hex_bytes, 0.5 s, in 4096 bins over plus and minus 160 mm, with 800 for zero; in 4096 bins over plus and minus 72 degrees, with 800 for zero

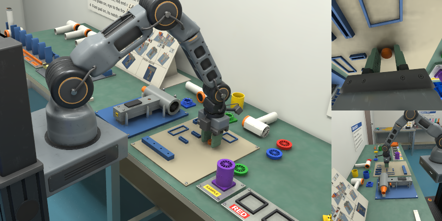R 184 769 1215, 0 100 0, 64 0 -77, 34. Base. Camera 787, 2 48 88, 100 -4 0

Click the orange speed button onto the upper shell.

8018007E9800800800FFF800800800
